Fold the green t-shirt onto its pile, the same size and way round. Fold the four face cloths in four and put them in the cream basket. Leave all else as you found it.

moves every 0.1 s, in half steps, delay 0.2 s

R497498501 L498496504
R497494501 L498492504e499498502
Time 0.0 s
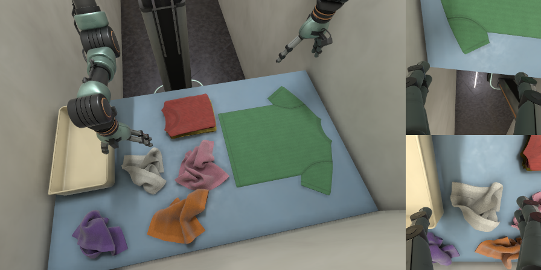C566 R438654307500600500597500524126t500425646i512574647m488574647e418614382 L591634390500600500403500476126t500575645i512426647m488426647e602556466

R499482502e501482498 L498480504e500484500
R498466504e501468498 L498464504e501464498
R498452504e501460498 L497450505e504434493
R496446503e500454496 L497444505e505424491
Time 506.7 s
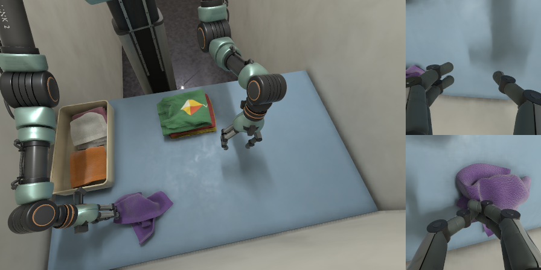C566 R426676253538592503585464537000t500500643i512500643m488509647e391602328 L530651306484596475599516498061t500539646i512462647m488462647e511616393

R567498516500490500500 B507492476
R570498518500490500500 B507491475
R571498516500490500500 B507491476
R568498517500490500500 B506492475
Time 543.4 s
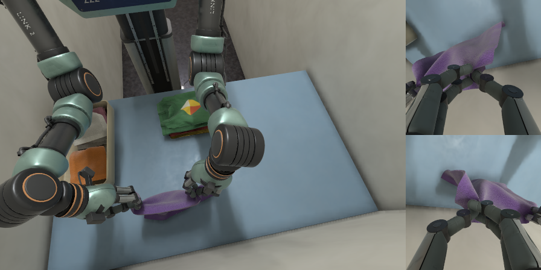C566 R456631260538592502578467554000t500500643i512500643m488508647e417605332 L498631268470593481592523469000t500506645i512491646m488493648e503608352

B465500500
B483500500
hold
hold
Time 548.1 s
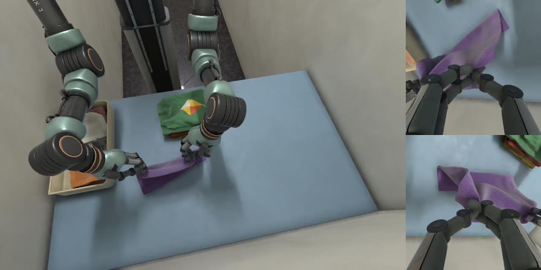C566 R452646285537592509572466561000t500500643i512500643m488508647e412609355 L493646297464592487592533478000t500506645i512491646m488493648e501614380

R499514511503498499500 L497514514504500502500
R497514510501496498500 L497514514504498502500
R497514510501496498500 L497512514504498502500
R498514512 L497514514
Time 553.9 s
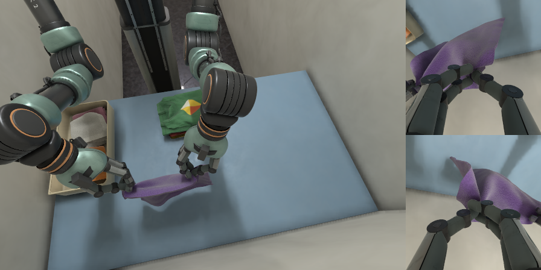C566 R454617267537591482579480558000t500500643i512500643m488508647e417601347 L496617276473591468594517470000t500506645i512491645m488493648e500603364

R502498483497504505500 L503496481498502495500
R504496484497502505500 L504496480500500496500
R503496481497502505500 L504496480501500494500
R503498481497502505500 L503498481501500494500
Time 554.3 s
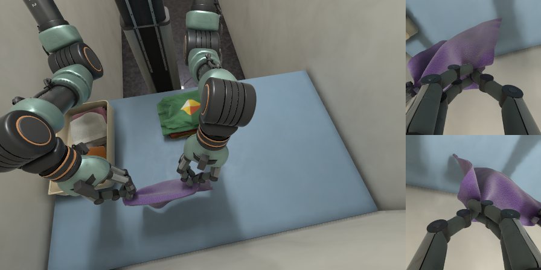C566 R455617263533592480580483557000t500500643i512500643m488508647e418598344 L497617272476592468594514469000t500506645i512491645m488493648e500600361

R503498481497502505500 L503498481498502495500
R504496484498502504500 L503496481498502495500
R502496492497502501500
hold
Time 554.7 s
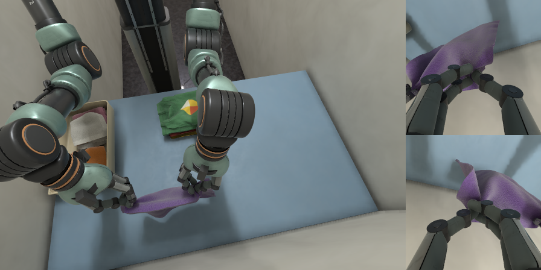C566 R456617259529593478582488556000t500500643i512500643m488508647e419595342 L498617267480593469595510469000t500506645i512491645m488493648e501596357

hold
L499498502
hold
hold
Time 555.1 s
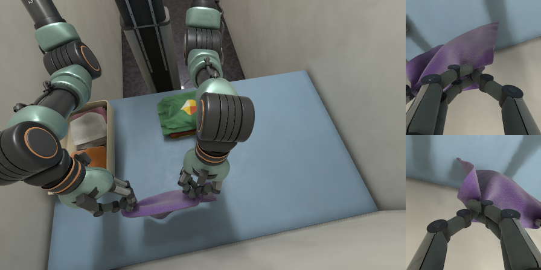C566 R456617257529593477582488556000t500500643i512500643m488508647e419595341 L498617265481593469595509469000t500506645i512491645m488493648e501595356

hold
hold
hold
L500498504
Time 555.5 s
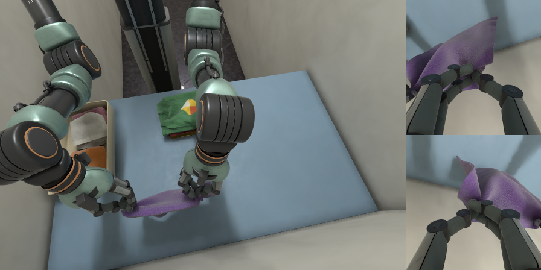C566 R456617257529593477582488556000t500500643i512500643m488508647e419595341 L498617265481593469595509469000t500506645i512491645m488493648e501595356

hold
hold
hold
hold
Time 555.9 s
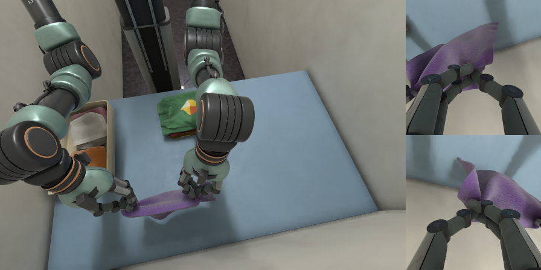C566 R456617257529593477582488556000t500500643i512500643m488508647e419595341 L498617265481593469595509469000t500506645i512491645m488493648e501595356

hold
hold
hold
hold
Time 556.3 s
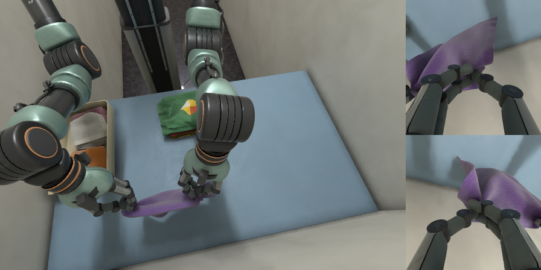C566 R456617257529593477582488556000t500500643i512500643m488508647e419595341 L498617265481593469595509469000t500506645i512491645m488493648e501595356

hold
hold
hold
hold
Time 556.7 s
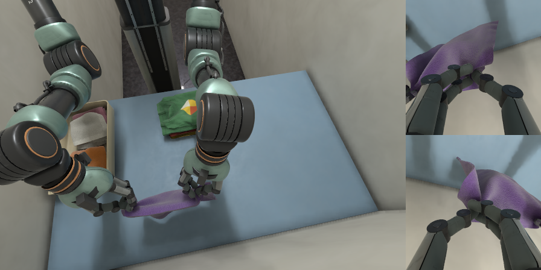C566 R456617257529593477582488556000t500500643i512500643m488508647e419595341 L498617265481593469595509469000t500506645i512491645m488493648e501595356

hold
hold
hold
hold
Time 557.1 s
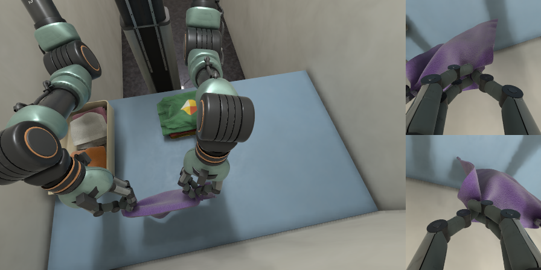C566 R456617257529593477582488556000t500500643i512500643m488508647e419595341 L498617265481593469595509469000t500506645i512491645m488493648e501595356

R500502504502500501500 L500502504502500501500
R499508506 L499508506
R500512509 L498512508502500501500
R499512511503500499500 L497512510
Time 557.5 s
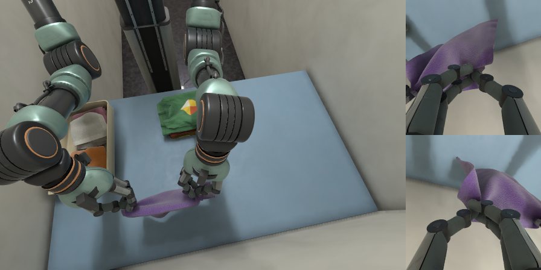C566 R456617257529593477582488556000t500500643i512500643m488508647e419595341 L498617266481593469595509469000t500506645i512491645m488493648e501595356

R497510510 L499510511
R497510510 L499510511502500501500
R497510510 L499512511
R499510511503500499500 L499510511501500503500
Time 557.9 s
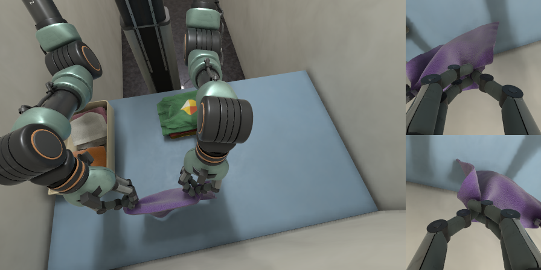C566 R456620259529593479582487555000t500500643i512500643m488508647e419596342 L498620267480593470595510469000t500506645i512491645m488493648e501597358

R498512512 L498510512501502503500
R498512512503498499500 L498510512502502501500
R498510512503498499500 L498512512504500502500
R497510514505500498500 L498510512504500502500
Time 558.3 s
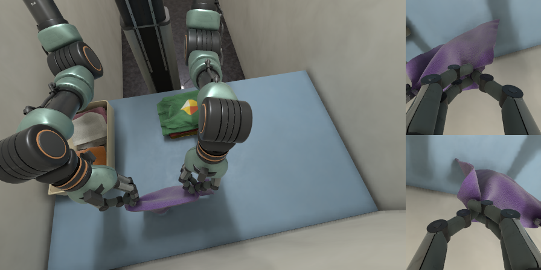C566 R456623261529594480582486555000t500500643i512500643m488508647e419598344 L498623269479593471594512469000t500506645i512491645m488493648e501599359

R497510514505500498500 L497510514504500502500
R497510514505498498500 L497510514504502502500
R496510516505498498500 L496510516505502503500
R496510516505500498500 L498510517505502503500
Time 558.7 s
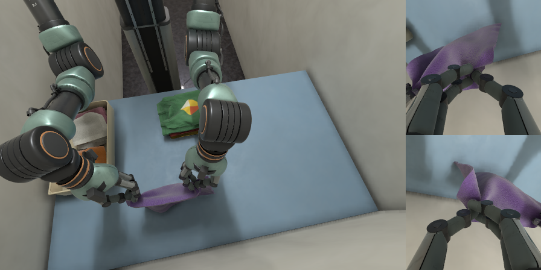C566 R455626263530594483582484555000t500500643i512500643m488508647e418599345 L497626271478594473594514469000t500506645i512491645m488493648e501600361

R496510516505500498500 L497510519505500503500
R495510518504498497500 L498510517504500502500
R495510518504498497500 L498510517504502502500
R497510519505500498500 L497510519504502502500
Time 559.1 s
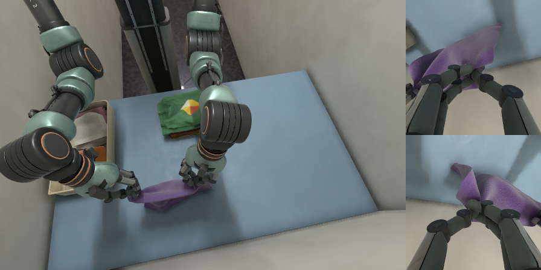C566 R455628266531594487581480555000t500500643i512500643m488508647e417600346 L497628274476594477593517469000t500506645i512491645m488493648e501601362

R498510517505500498500 L498510517504500502500
R498512517505498498500 L496510516504500505500
R496510516505498498500 L496510516
R496510516504500497500 L498512517504502502500
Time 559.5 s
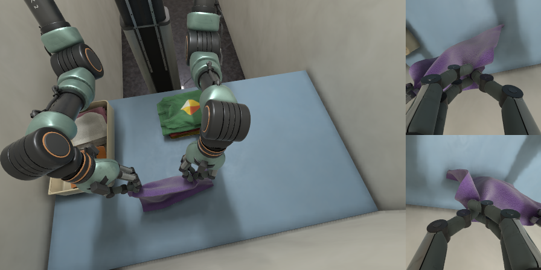C566 R454631269533594491580477555000t500500643i512500643m488508647e416602348 L496631277474594479593519469000t500506645i512491645m488493648e501603364

R496510516504500497500 L498512517504502502500
R498512517504500497500 L498510517
R498510517504500497500 L498510517501500503500
R496510516 L496510516503500504500
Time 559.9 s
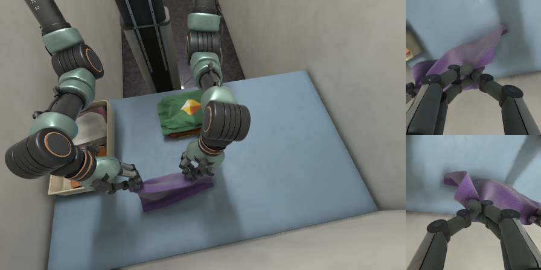C566 R453634272534594494579474555000t500500643i512500643m488508647e415604350 L496634280472594482592522468000t500506645i512491645m488493648e501605366

R496510516504498497500 L498510517
R496510516 L498510517502502501500
R496510516504500497500 L498510517504502502500
R498510517504500497500 L499510515
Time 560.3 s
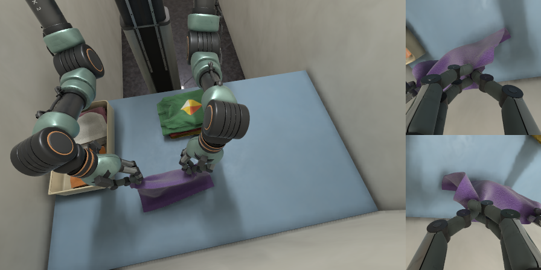C566 R453636275536593497579471555000t500500643i512500643m488508647e414606352 L495636284470594483592524469000t500506645i512491645m488493648e501607368

R498512517 L499510515503500504500
R498512517503498499500 L496510516
R498510517504498497500 L498512517
R496510516504500497500 L498512517504502502500
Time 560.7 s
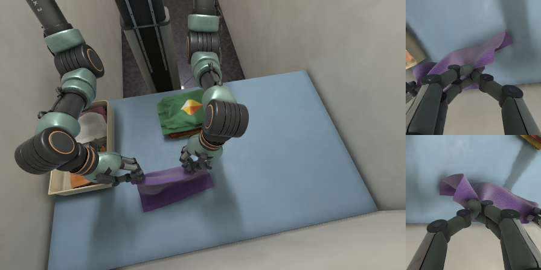C566 R452639279537593499578469554000t500500643i512500643m488508647e413608354 L494639287468594485591526469000t500506645i512491646m488493648e501608370

R496510516504500497500 L496510516
R497510514504500497500 L496510516503500504500
R497506510 L499506511501500503500
L500500504
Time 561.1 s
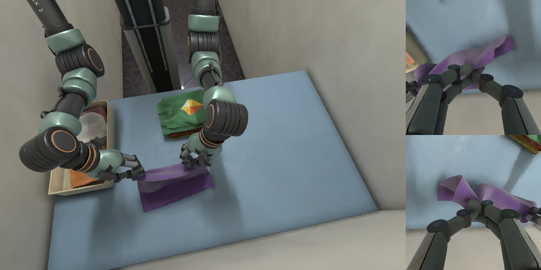C566 R452642282539592502577466554000t500500643i512500643m488508647e412609356 L494642290467594487591528469000t500506645i512491646m488493648e501610373

hold
hold
hold
hold
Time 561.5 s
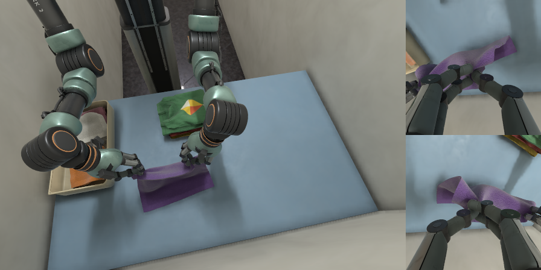C566 R451643283540592502577465554000t500500643i512500643m488508647e411610356 L494643291466593488590529469000t500506645i512491646m488493648e501611374

hold
R501498503
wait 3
R501504507503496499500 L500502512502498501500
R502508513503494499500 L502508522502496501500
R501510514504494500500 L503512524501496503500
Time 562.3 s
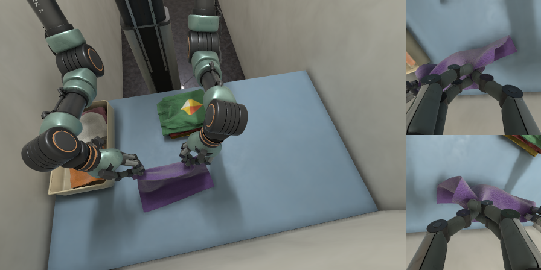C566 R452643283540592503577465554000t500500643i512500643m488508647e411610356 L494643291466593488590529469000t500506645i512491646m488493648e501611374

R500510516504494500500 L500512525503496504500
R500510513504494500500 L499512522503496504500
R500512513505494498500 L500512521504496502500
R500512512504494497500 L500512521504496502500
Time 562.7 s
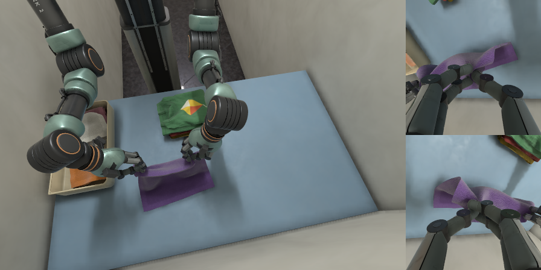C566 R452645286540592508574463556000t500500643i512500643m488508647e411610357 L494645296464593488591531472000t500506645i512491646m488493648e502613378

R498512512503494499500 L498512520503496504500
R498512512504494500500 L498512520501496503500
R498512512504494500500 L498512520501496503500
R499512511503494499500 L497514519502496501500
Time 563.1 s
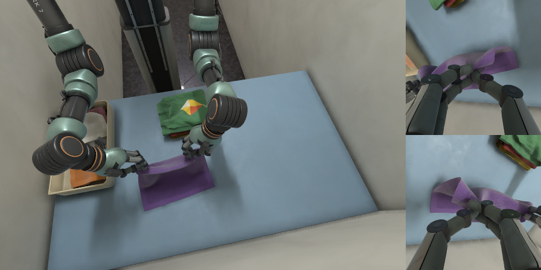C566 R452648288540591512571461558000t500500643i512500643m488508647e411611357 L494648299463592489591534476000t500506645i512491645m488493648e502615381

R497512510502496501500 L496514516502496501500
R497512510502496501500 L494512515502496501500
R497514510 L496512516502498501500
R497514510502496501500 L496514516504498502500
